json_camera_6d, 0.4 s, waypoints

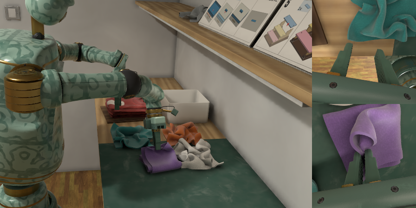R 5 172 1372, 8 100 0, 36 -3 -93, 6. L -173 6 1552, -5 94 35, -6 35 -94, 40. Base. Camera 693, 5 -94 -35
{"right": {"position": [0.005, 0.172, 1.372], "rotation": [0.930, -0.077, 0.359, 0.358, -0.032, -0.933], "gripper": 0.006}, "left": {"position": [-0.173, 0.006, 1.552], "rotation": [0.997, 0.064, -0.037, -0.057, 0.345, -0.937], "gripper": 0.040}, "base": [0.000, 0.000, 0.000]}

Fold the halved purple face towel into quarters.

{"right": {"position": [0.002, 0.187, 1.386], "rotation": [0.929, -0.083, 0.361, 0.354, -0.090, -0.931], "gripper": 0.006}, "left": {"position": [-0.172, 0.006, 1.552], "rotation": [0.997, 0.064, -0.037, -0.057, 0.345, -0.937], "gripper": 0.040}, "base": [0.000, 0.000, 0.000]}
